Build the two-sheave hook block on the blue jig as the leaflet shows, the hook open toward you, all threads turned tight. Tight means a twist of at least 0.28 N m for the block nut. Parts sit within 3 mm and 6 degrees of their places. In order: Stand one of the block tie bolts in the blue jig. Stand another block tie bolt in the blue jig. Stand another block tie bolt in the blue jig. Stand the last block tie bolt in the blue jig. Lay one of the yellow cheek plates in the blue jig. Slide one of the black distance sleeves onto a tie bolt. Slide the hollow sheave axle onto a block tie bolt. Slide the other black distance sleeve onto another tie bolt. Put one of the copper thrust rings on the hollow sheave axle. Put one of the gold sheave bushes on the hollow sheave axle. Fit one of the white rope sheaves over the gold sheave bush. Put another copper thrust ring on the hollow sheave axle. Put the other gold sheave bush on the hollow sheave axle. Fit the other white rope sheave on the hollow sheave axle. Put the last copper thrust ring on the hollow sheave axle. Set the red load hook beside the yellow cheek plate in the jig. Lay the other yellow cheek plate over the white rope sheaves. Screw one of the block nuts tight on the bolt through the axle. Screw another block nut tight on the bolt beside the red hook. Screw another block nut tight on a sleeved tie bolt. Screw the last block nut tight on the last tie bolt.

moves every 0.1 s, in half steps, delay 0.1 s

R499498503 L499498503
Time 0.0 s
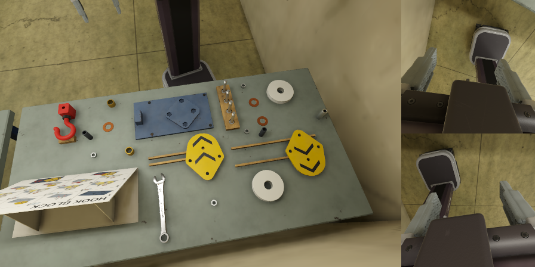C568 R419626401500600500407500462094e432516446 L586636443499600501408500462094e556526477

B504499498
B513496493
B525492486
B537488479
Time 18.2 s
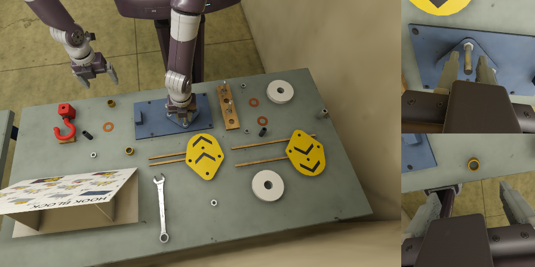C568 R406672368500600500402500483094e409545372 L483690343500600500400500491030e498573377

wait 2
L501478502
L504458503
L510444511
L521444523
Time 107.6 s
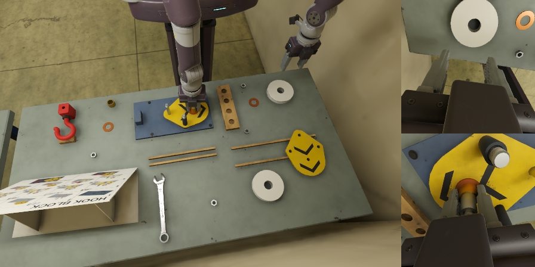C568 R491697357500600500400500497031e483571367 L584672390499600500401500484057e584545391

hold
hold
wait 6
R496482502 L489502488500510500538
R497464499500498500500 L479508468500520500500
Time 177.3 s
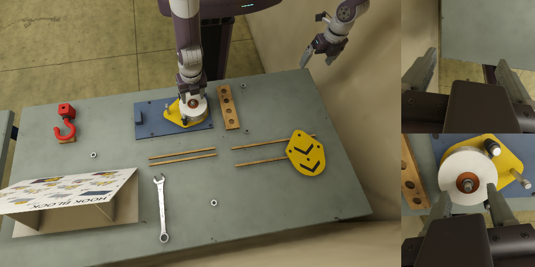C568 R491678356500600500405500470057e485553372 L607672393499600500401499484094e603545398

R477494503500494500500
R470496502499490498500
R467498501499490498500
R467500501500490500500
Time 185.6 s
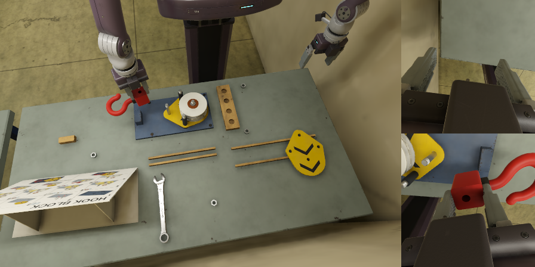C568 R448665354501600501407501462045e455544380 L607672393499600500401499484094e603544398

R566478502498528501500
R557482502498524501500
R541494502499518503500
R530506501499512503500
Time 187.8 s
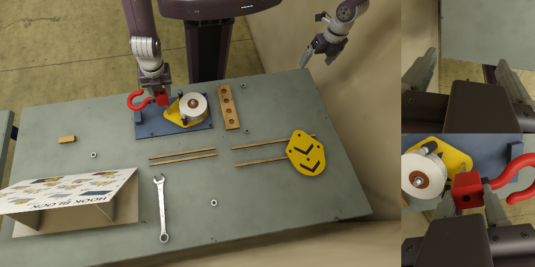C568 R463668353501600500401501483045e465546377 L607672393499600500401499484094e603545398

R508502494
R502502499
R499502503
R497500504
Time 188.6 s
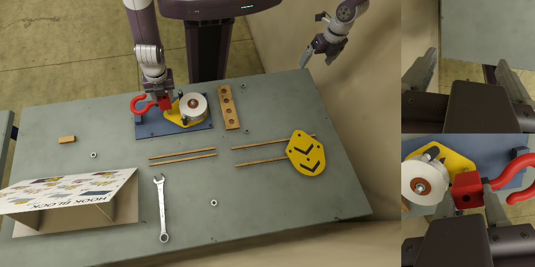C568 R465672352501600500401501483045e466549374 L607672393499600500401499484094e603545398

R497508504
R497524504
R499536503
R498538501
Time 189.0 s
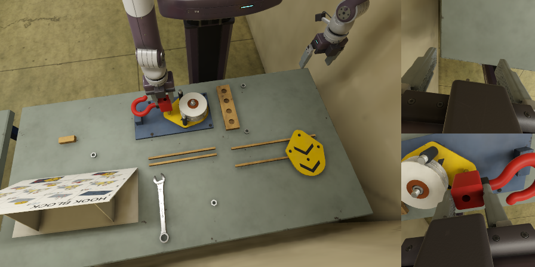C568 R465678352501600500401501483045e465553371 L607672393499600500401499484094e603545398

R499538503
R498534501
R498528501
R498516501
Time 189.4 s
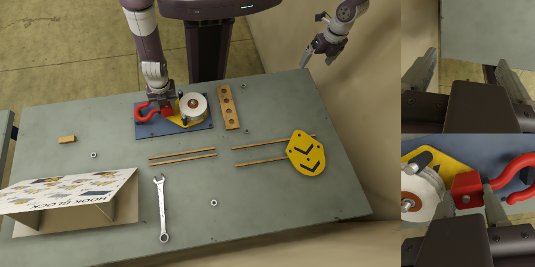C568 R465687352500600500401500483045e465560368 L607672393499600500401499484094e603544398

R498502501
hold
hold
R498500501500498500513
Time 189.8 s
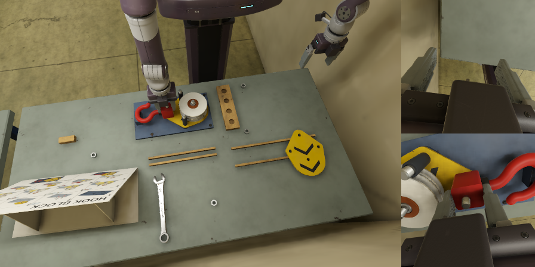C568 R465689352500600500401500483045e466563366 L607672393499600500401499484094e603545398

hold
hold
R499498503
hold
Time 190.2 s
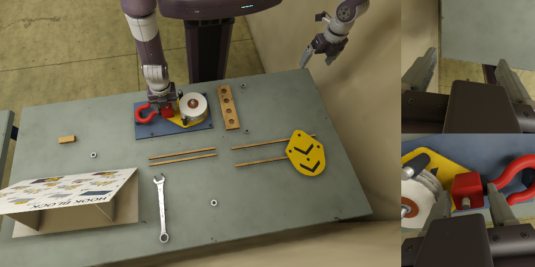C568 R465689352500600500402500483058e465564366 L607672393499600500401499484094e603545398

hold
R499484503
R499468503
R499458503
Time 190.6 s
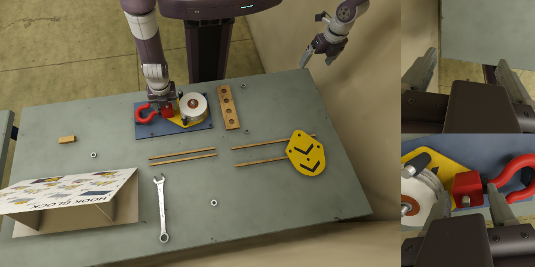C568 R465686352500600500402500483058e466561368 L607672393499600500401499484094e603545398

R499456503
R498464501
R498476501
hold
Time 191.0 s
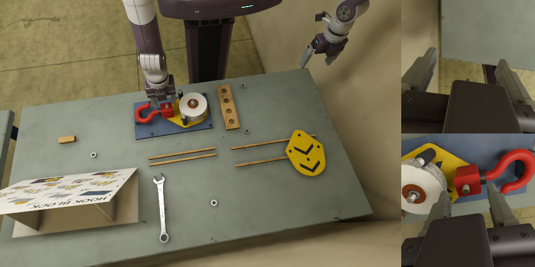C568 R465678352500600500402500483058e466554371 L607672394499600500401499484094e603545398

hold
hold
hold
R499498503 Le503498492
hold
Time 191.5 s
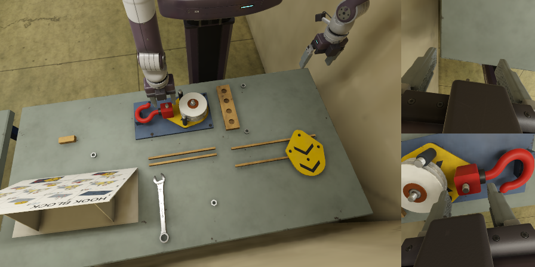C568 R465678352500600500402500483058e466554371 L607672393499600500401499484094e604544397

Le512502483
Le513502482
hold
R499498503499500498536 L498500501
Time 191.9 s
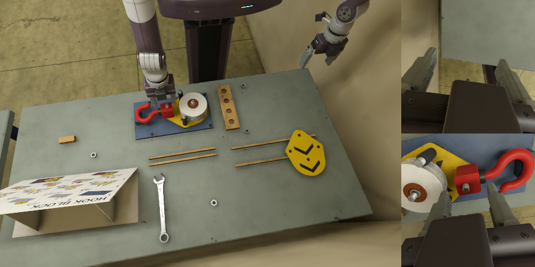C568 R465678352500600500402500483058e466554371 L607672393499600500401499484094e604544397

R504486500499498498500 L495504489500508500500
R512474496500494500500 L489508474500522500500
R531476491500484500500 L483516448500540500500
R552488487500472500500 L477524429499554498500
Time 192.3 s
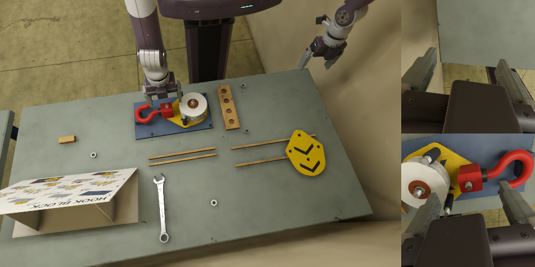C568 R468675351500600500403500477094e468551372 L605674387499600500400499500094e601547392

R562500484500466500500 L474526421499560498500
R562508484502468499500 L474526426500558500500
R565514483502466499500 L474526426500558500500
R580516480499458498500 L470528419498564501500
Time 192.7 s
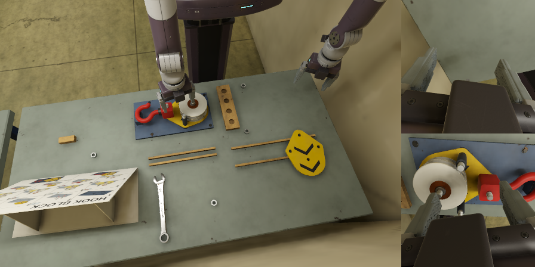C568 R480675347500600501410500457094e475552371 L601679373500600501407500537094e596551383

R592520478499452498500 L468530411496568502500
R598520477499448498500 L466530407498572501500
R599520474499448498500 L468530406498572501500
R599522474499448498500 L471528412498568501500
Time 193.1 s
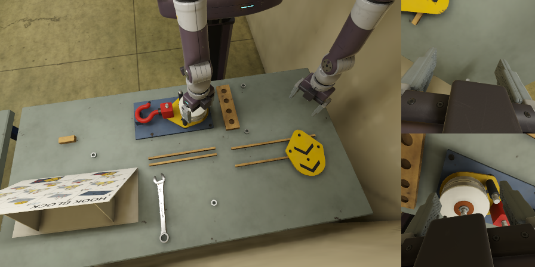C568 R499680342499600500430500429094e488558369 L595685353500600501436499577094e588560372

R599522474499448498500 L473526420498562501500
R599520474499448498500 L477520433497550499500
R601520474500448496500 L481514449497540499500
R599522474500448496500 L487508466498526501500
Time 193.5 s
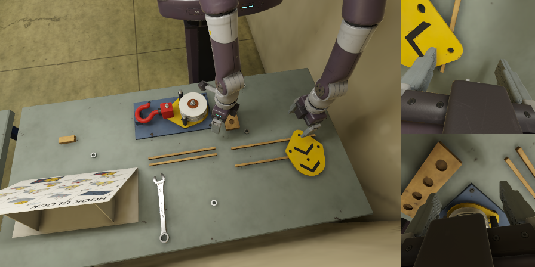C568 R523685336499600501466500406094e504569368 L589691336500600501476499597094e581571366

R596522474499450498500 L492506479498516501500
R591520476499452498500 L495502491497508499500
R583516478499456498500
R568514484498464496500
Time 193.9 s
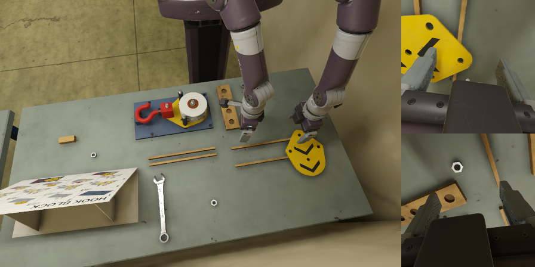C568 R542689330499600501500501400094e514581368 L588693333500600500484500599094e580573365

R552510487498472496500
R536508491499480498500
R522504495499488498500 L498498501
hold
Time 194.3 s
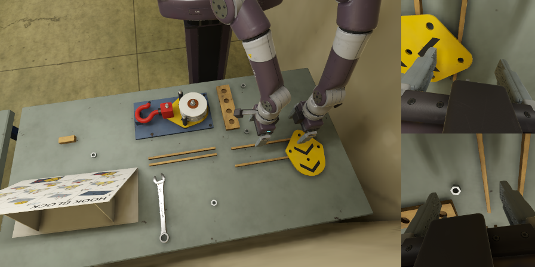C568 R551691328499600501515501401094e517587368 L588692333500600500484500599094e580573365

hold
R498498501
hold
B501501500
B508508500
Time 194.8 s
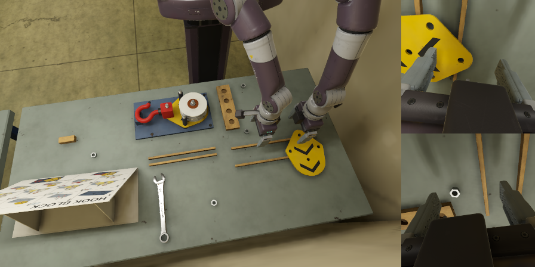C568 R552691328500600500516500401094e518588368 L588692333500600500484500599094e580573365

B519519500
B529529500
B536536500
B539540500
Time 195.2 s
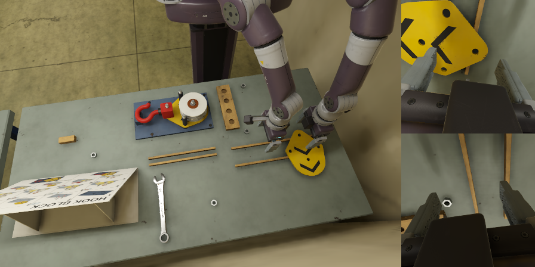C568 R564691319501600500516500401094e530588359 L601692324500600500484500599094e593573356

B537537500
B530530500
B521521500
hold
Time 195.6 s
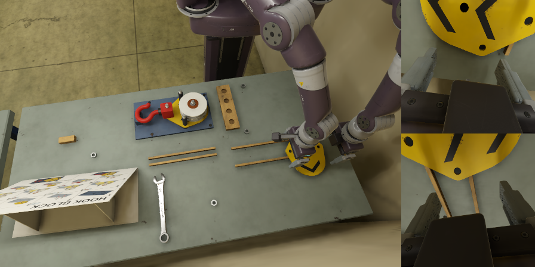C568 R579692308500600500516500401094e543588350 L616693314499600500483500599094e606573347

L492494506500500500500
hold
hold
hold
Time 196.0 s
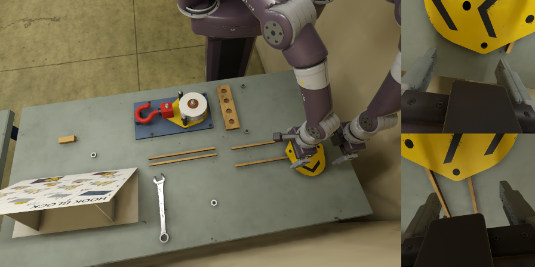C568 R579691309501600500516500401094e545587348 L616692314500600500484500599094e608572345

hold
hold
hold
hold
